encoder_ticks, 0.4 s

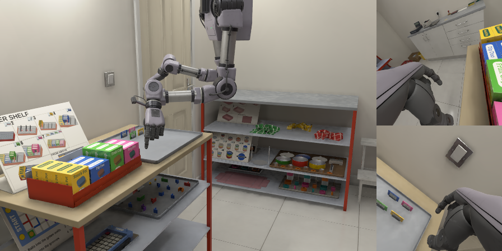R joints -18 0 123 -19 -73 30, 360 -322 220, 0 0 -100, 87 -50 0, 31, tips 15 15 124, 23 77 125, 5 43 74, -11 40 66, -27 38 59. L joints -2 0 92 -37 -86 101, 398 377 146, 16 0 -99, 11 -99 2, 44, tips 15 -6 124, 24 -86 126, 5 -43 74, -11 -40 66, -27 -37 60. Torso joints 737. Base. Camera 385 1744 558, -11 -96 -25, -99 11 -1
1842,2045,3453,1836,1215,2391,31,15,15,124,23,77,125,5,43,74,-11,40,66,-27,38,59,2020,2046,3094,1626,1067,3197,44,15,-6,124,24,-86,126,5,-43,74,-11,-40,66,-27,-37,60,737,0,0,2048

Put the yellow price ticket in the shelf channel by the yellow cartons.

1841,2042,3454,1834,1216,2390,31,15,14,124,23,77,125,5,43,74,-11,40,65,-27,38,59,2018,2048,3096,1628,1068,3197,44,15,-6,124,24,-86,126,5,-43,74,-11,-40,67,-27,-37,60,737,-11,-125,1926
